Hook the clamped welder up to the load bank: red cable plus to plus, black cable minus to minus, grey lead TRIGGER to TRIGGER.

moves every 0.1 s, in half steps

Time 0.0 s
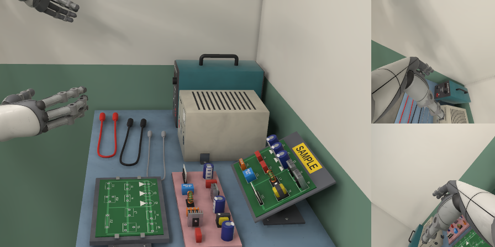C523 R437585468535493593593492465104t509490633i525612635m507613635r489613631e339653403 L415572616592536515528465411104t509510633i525388635m507387635r489387631e315539641

R498498498 L498498498
hold
Lr499511501
Lr499545493
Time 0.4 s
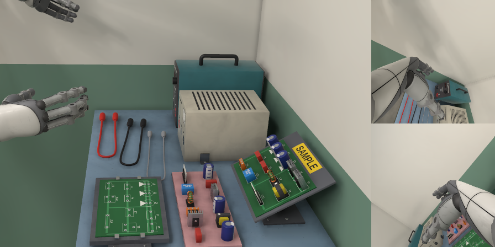C523 R437585468535493593593492465104t509490633i525612635m507613635r489613631e340653403 L416572616592536514528465411104t509510633i525388635m507387635r488395632e315539641

Li501500500r500563468
Lr501552444
Lr502523451
hold
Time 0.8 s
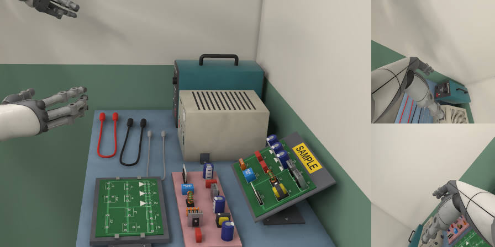C523 R437585468535493593593492465104t509490633i525612635m507613635r489613631e340653403 L416572616592536514528465411104t509510633i526388635m507387635r489457576e315539641

Lr500500492
hold
L496498498
L495506495494502501500
L493518493486502502500
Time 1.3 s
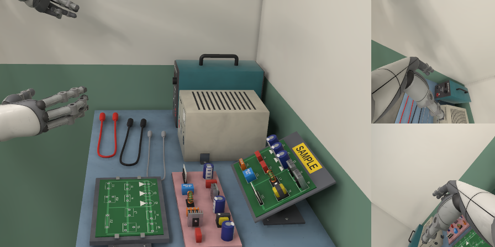C523 R437585468535493593593492465104t509490633i525612635m507613635r489613631e340653403 L415573616592536514528463411104t509510633i526388635m507387635r489457572e314539641

L489530489475504503500e474528501
L488540482466506502500e466544500
L487546472454510501500e454556497
L491548461444512497500e446566496
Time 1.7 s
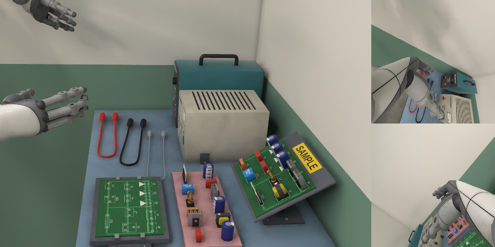C523 R437585468535493593593492465104t509490633i525612635m507613635r489613631e340652403 L414581613592540501525444421104t509510633i526388635m507387635r489457572e307547641

L494544445430514492500e445586492
L502530432419516485500e443602485
L509508425408516473500e442620475
L519482428400512462500
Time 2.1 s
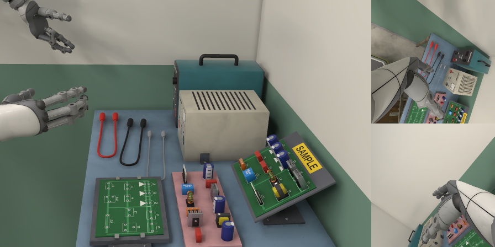C523 R437585468535493593593492465104t509490633i525612635m507613635r489613631e340652403 L414588601593527477514412454104t509510633i526388635m506387635r489457572e297567638

L525454442391506453500
L532428469386500444500e478660445
L534416506378492439500e494664431
L532422552374482439500e512668417
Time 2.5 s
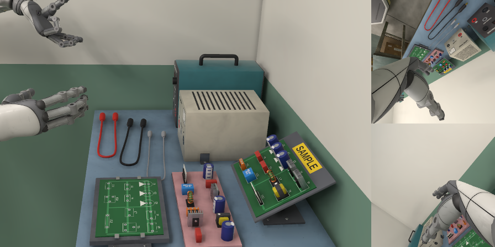C523 R437585468535493593593492465104t509490633i525612635m507613635r489613631e340653403 L420575591593473475481406530104t509510633i526388635m506387635r489457572e292597628

L532450592370472443500e531672403
L534498621369466452500e551666391
L543558628367462466500e566654379
L558620607369464483500e580636370
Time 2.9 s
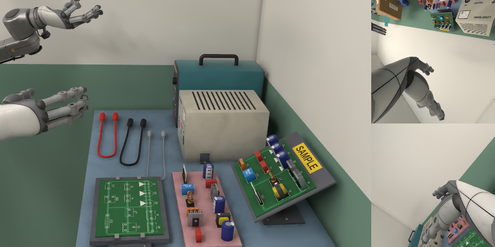C523 R437585468535493593593492465104t509490633i525612635m507613635r489613631e340653403 L428570618574449544443488581104t509510633i526388635m506387635r489457572e301629608

L573672565371470497500e586618367
L587704510378480512500e590596368
L596716455387490523500e585572373
R496498498 L582702417398496528500e575552378
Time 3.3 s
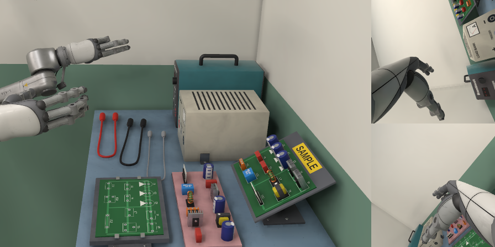C523 R437585468535493593593492465104t509490633i525612635m507613635r489613631e340653403 L446612624565509576430545555104t509510633i526388635m506387635r489457572e319650580

L548670415408498528500e551536389
L505636436421498523500e525522406
L472604466431492518500e505512422
L451578490444490514500e494506435
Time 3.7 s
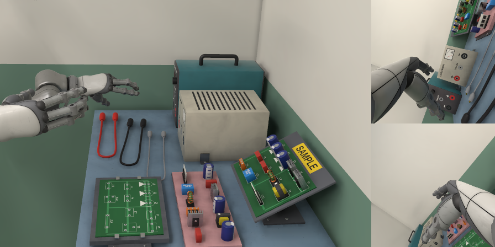C523 R437585468535493593593492465104t509490633i525612635m507613635r489613631e340653403 L449644611557559557420556522104t509510633i526388635m506387635r489457572e325655559

L445558502456490511500e490504446
L453542505467490506500e491502459
L470524502479494504500e495500473
L484510500490496503500e499500488
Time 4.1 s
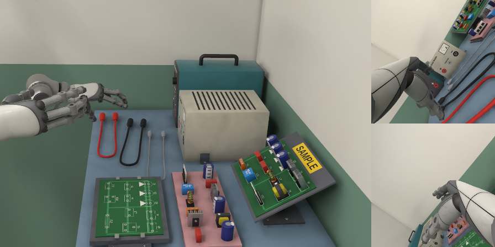C523 R437585468535493593593492465104t509490633i525612635m507613635r489613631e340653403 L440654610551574543417555503104t509510633i526388635m506387635r489457572e322656550

Le502500496
hold
hold
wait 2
L496496502
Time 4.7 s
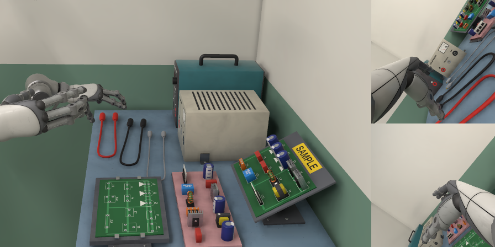C523 R437585468535493593593492465104t509490633i525612635m507613635r489613631e340653403 L439655610549576543416554502104t509510633i526388635m506387635r489457572e322656550

hold
hold
hold
B501504503
B502517512
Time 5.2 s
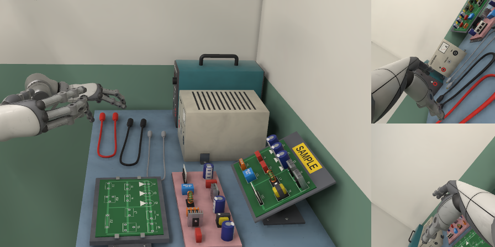C523 R437585468535493593593492465104t509490633i525612635m507613635r489613631e340653403 L439655611549576543416554502104t509510633i526388635m506387635r489457572e322656551

B504533523
B505545531
B506549534
B505544531
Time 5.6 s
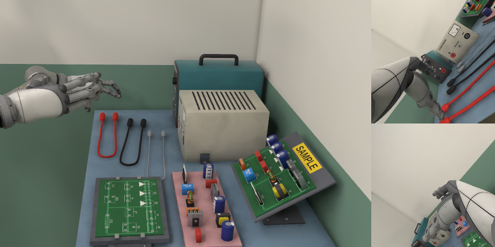C523 R440586496527493596596492472104t509490633i525612635m507613635r489613631e349653423 L431655638546576547416554495104t509510633i526388635m506387635r489457572e319656568

B503530522
B501513509
hold
hold
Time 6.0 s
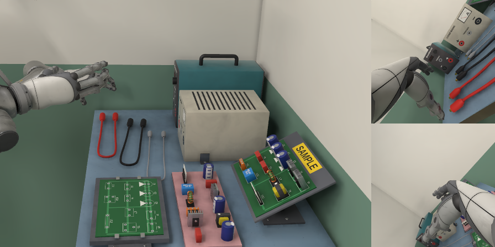C523 R440585508524493597597492476104t509490633i525612635m507613635r489613631e351652431 L425655650544576548416554492104t509510633i526388635m506387635r489457572e316656575

hold
hold
hold
hold
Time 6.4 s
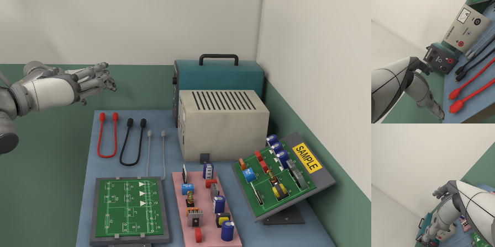C523 R441586507523493597597492476104t509490633i525612635m507613635r489613631e352653431 L426655649544576548416554492104t509510633i526388635m506387635r489457572e316656575

hold
hold
hold
Lt500498501i500501500
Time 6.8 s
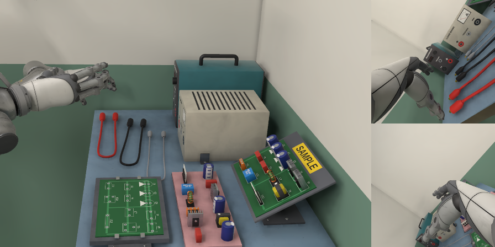C523 R440585507524493597597492476104t509490633i525612635m507613635r489613631e352653431 L426655649544576549416554492104t509510633i526388635m506387635r489457572e316656575

R498502502502498504500 L500500502t501494501i500505501m500504500
R498504504503496508500 L500500502500500502500t501491501i500508501m500507500e496500518
R499510506504494517500 L504502504499500506500t502490500i500509500m500510500e497498528
R501516510505490525500 L505504507497500508500i500510500m500510500e500498532
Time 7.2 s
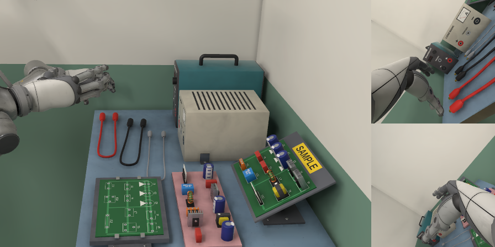C523 R440587508522492597598499478104t509490633i525612635m507613635r489613631e352653432 L426655650542577548415552491090t510501635i526397636m506395635r489457572e316656578

R502524516506486533500 L509506509497500510500i500510499m500511500e506498535
R502530518509484539500 L509508509497500512500t500498499i500510500m500511500e508498539
R504532521509484545500 L511508511497500512500t501495500i500510500m500511500e511496542
R504534521509482547500 L511508511497500512500t501491500i500510500m500511500e511496544
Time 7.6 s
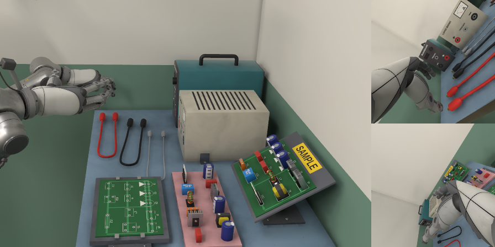C523 R441593512513491599596527490104t509490633i525612635m507613635r489613631e356653435 L428657652536581547411545490071t511496634i526410636m506409635r489457572e317655586

R504536521511480548500 L511508511496502514500t502490500i500511500m500511500e513494546
R502538520512480550500 L511508511496502514500t502489500i500511500m500511500e513494546
R501538522512480552500 L513506512496500514500t502489500i500505500m500505500e518494538
R503540525510478552500 L513508512496500514500t502490500i500505500m500505500
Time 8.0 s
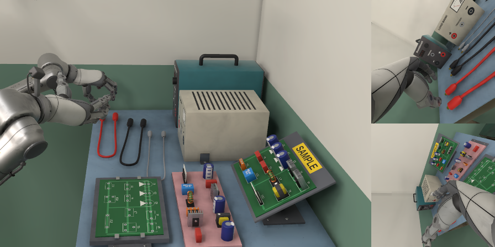C523 R441601517504484599580559507104t509490633i525612635m506613635r489613631e361653438 L431660655528585544407536490045t513483634i526422636m506422635r489457572e320654595

R503540525510478552500e534492500 L511508509497500512500t500498500i500501500m500501500
R503540523510480552500e536488482 L511508509499500512500t500488498i499509498m500509498r500499498
R502540520510480552500e534488486 L509508509499500512500t500500501i500502500m500501500r500499500
R502540520512480552500 L511506509497500512500t500498500m500501500
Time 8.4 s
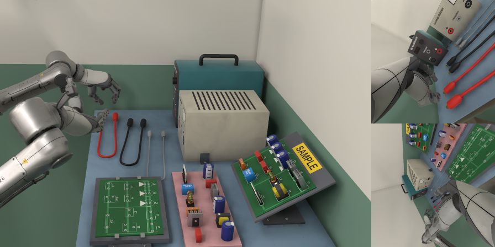C523 R442608522497477597555581521104t509490633i525612635m507613635r489613631e367651437 L433662657521588543405528489030t515474633i525428635m506427634r489456571e325653600

R501540522512478552500 L511508511496500514500t500493499i500502500m500503500r501500500
R501540526510478552500 L511508511496500514500t500498500i500499500m500499500r500501500
R501538524510480550500 L513508512496500514500
R501536522511482548500e524492503 L511508509496500514500
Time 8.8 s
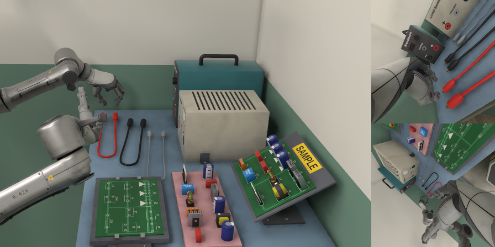C523 R443617527493465593512592536104t509490633i525612635m507613635r489613631e372650441 L435664659511591541402517489030t515472634i526427635m506426635r489457571e331651605

R500534520511482544500e524492501 L511508509497500512500
R500534516509484541500 L511506509497500512500
R500528516508486537500e519494508 L509506509497500510500
R500522514507488529500e521490496 L505504507499500510500
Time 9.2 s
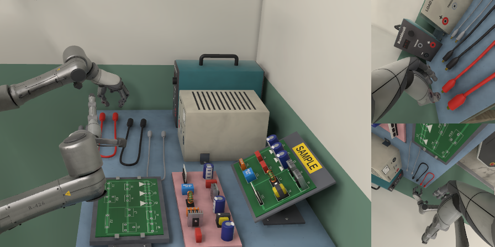C523 R443624531494455589479588543104t509490633i525612635m507613635r489613631e375649442 L438667661503592538401509488032t515473634i526426635m506425635r489457571e336650609

R499516508504492521500e517492496 L504502504499500506500
R498508502503496512500 L502500500500500504500
R498502500
hold
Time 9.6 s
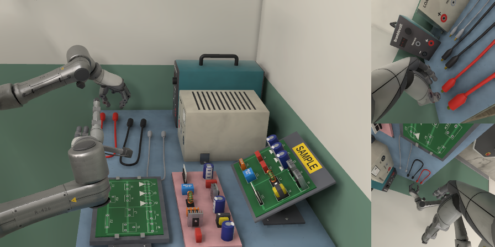C523 R444626533496453588468584544104t509490633i525612635m507613635r489613631e377648441 L438667662500593538401505488032t515473634i526426635m506425635r489457571e338649610

hold
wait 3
R496498496
L500496498
hold
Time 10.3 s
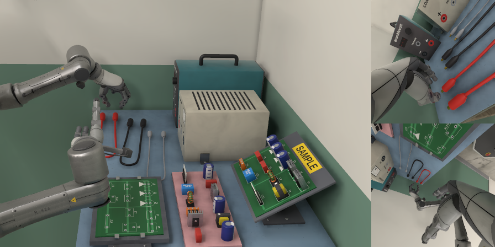C523 R444626532496453588469584544104t509490633i525612635m507613635r489613631e377648441 L438667662500593538401505488032t515473634i526426635m506425635r489457571e338649610

hold
L498498498
hold
L499504492
L500510484
L503522478
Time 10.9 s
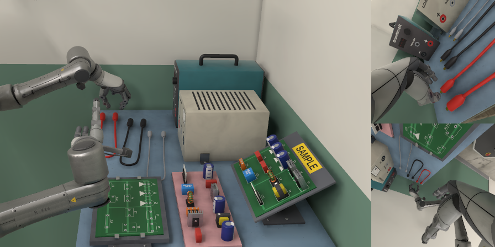C523 R444626532496453588469584544104t509490633i525612635m507613635r489613631e377648441 L439669661500593538401505488032t515473634i526426635m506425635r489457571e338649609

L503530476
L500536484
L499534492t500498500i500501500m500501500
L498524498t501495500i500504500m500504500
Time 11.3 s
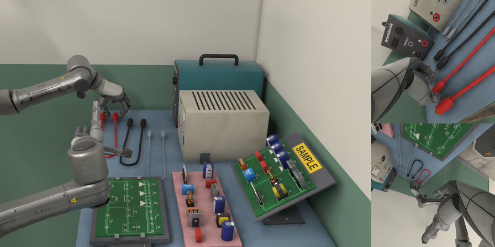C523 R444626532496453588469584544104t509490633i525612635m507613635r489613631e377648441 L439676658500593538401505488031t515473634i526426635m506425635r489457571e337651605

L498514498
Lt501495500i500504500m500504500
L498500498t501496500i500504500m500504500
Lt501496500i500505500m500504500
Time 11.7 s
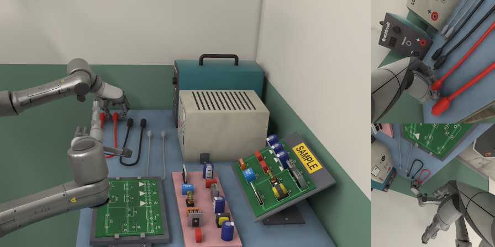C523 R443626532496453588469584544104t509490633i525612635m507613635r489613631e377648441 L439678658501592538401505488021t516467634i525430635m506430635r489457571e336651604

Lt500499500i500505500m500504500
Lt500501500i500501500m500502500
Lt501491498i500505499m500503499r500499499
Lt502482494i499508497m500506497r500500497
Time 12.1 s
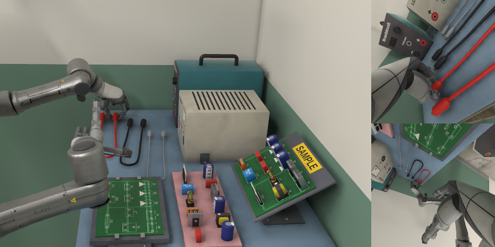C523 R444626532496453588469584544104t509490633i525612635m507613635r489613631e377648441 L439677658501592538401506488019t516467634i525431636m506432635r489457571e337651604

Lt502476492i498512496m500509496
Lt502478492r500500497
Lt502479493i498513496m500510496r500500497
Lt502479493r500500497
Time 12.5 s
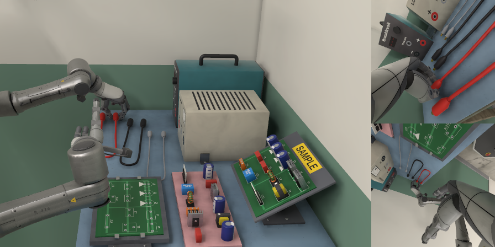C523 R444626532496453588469584544104t509490633i525612635m507613635r489613631e377648441 L439678658501592538401506488016t516464634i525432636m507433635r489457568e336651604

L498494500t502479493r500499497
L498484498500502500500t502479492m499510496r500499497
L503468494502508500500t501482494i499511497m499508497r500499497
L507454491504516502500t501485495i499509497m499507497r500499497
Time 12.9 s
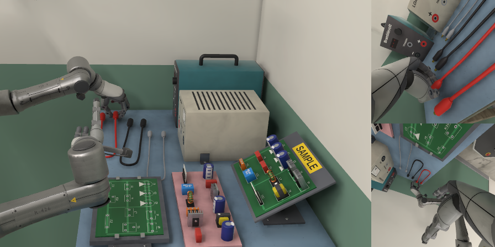C523 R444626532496453588469584544104t509490633i525612635m507613635r489613631e377648441 L440675657501592538401505490016t516464634i525432636m507433635r489456563e336650606

L516442482504528502500t501485495
L523436473504538502500t501483494i499510497r500499498
L532442466505546505500t502480494i499511497m500508497r500498499
L539452460507550505500t502478492i498512496m500509496
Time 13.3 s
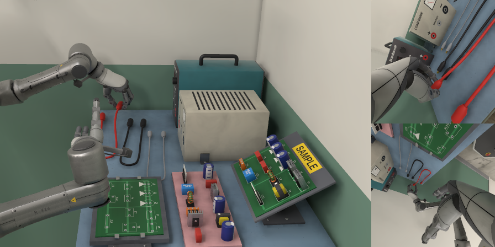C523 R443626532496453588469584544104t509490633i525612635m507613635r489613631e377648441 L445663653509591541401503515016t516465634i526432636m506433635r489454560e338646616

R498498498 L548462453507554505500t502478492
L552468448505556505500t502478492
L555474446505558505500t502478492e547464546
L557478446505558505500t502478492
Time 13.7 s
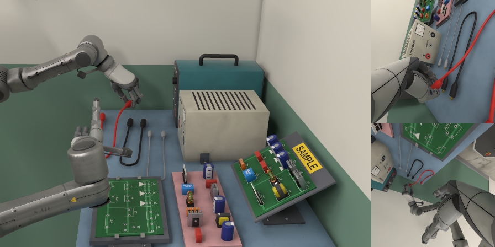C523 R444626532496453588469584544104t509490633i525612635m507613635r489613631e377648441 L456657643521589540415497552016t516465634i525432636m507433634r489453560e344639627

L556482448507556505500t502478492
L554488450506552503500t502478492
L554496448506554503500t502478492
L555502446505556505500t502478492
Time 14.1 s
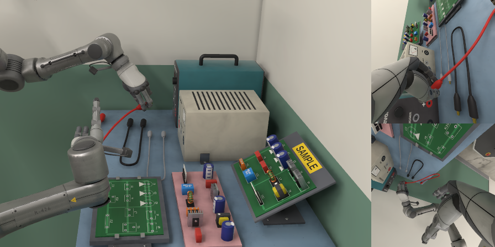C523 R444626532496453588469584544104t509490633i525612635m507613635r489613631e377648441 L468655632533588534441491580016t516465634i525432635m507433634r489453560e356631633

L554506450507554505500t502478492
L551510456505550505500t502478492
L544516465506544503500t501478492
L539524474504538502500t501478492e561478481
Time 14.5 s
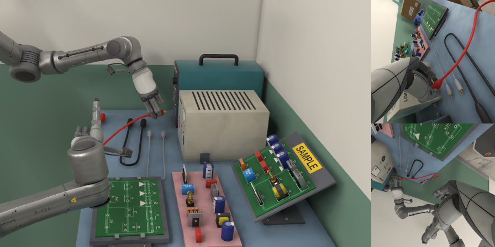C523 R444626532496453588469584544104t509490633i525612635m507613635r489613631e377648441 L479658623541588525473485595016t516465634i525432636m507433634r489453560e369623634

L530530483504528502500t501478492e551484480
L521528490502518502500t501478492e536488484
L510522497502510500500t501478492
L506512499500506500500t501478492
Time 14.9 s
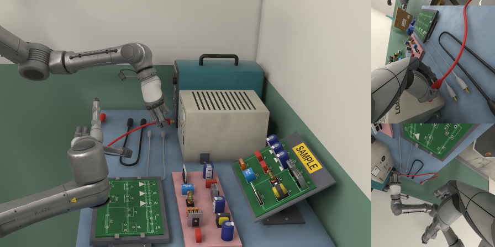C523 R444626532496453588469584544104t509490633i525612635m507613635r489613631e377648441 L485664620543588521489483598016t516465634i525432636m507433634r489453560e377621631

L500506500t500485495i499508497m500506498
L498500498t500485495
Lt500485495
Lt500485495
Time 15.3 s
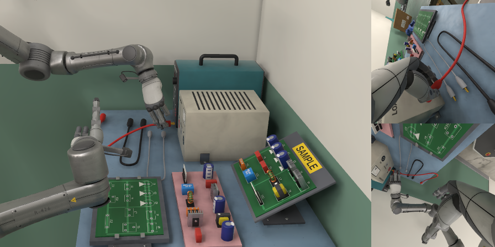C523 R443626532496453588469584544104t509490633i525612635m507613635r489613631e377648441 L485665621543588520490483598016t516465634i526432635m507433635r489453560e377621631

L500496498t500485495
L504496498502500502500t500485495
L508496501501500506500t500485495
L512496501499498510500t500485496
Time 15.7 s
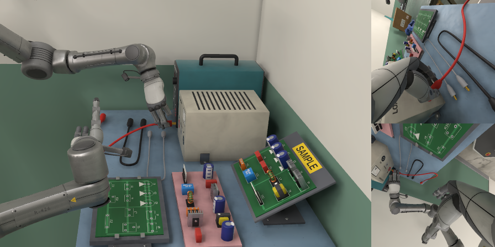C523 R443626532496453588469584544104t509490633i525612635m507613635r489613631e377648441 L486665621542589520490482598016t516465634i526432635m507433635r489453560e379619630

L516496500499498510500t500485496
L516494500t500485495
L512494499t501485495
L510496499t501485495
